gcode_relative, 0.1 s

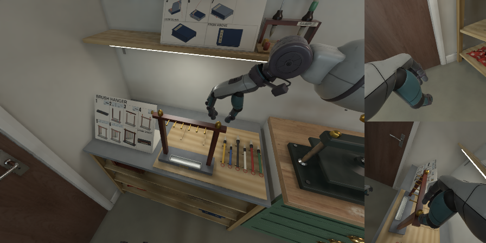R 508 -158 1194, 0 0 -100, 48 88 0, 30, tips 21 32 154, 30 83 155, 6 83 154. L 215 324 365, 25 1 -97, -25 -97 -7, 40, tips 21 -27 153, 30 -88 154, 6 -88 155. Base. Camera 130 -2 1537, 72 -2 -70, -3 -100 0

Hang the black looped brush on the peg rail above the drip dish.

T1 G91 G1 X0.1 Y0.1 Z1.7 A0.0 B0.0 C0.0 S30.3
T2 G91 G1 X0.0 Y0.0 Z0.0 A0.0 B0.0 C0.0 S40.3
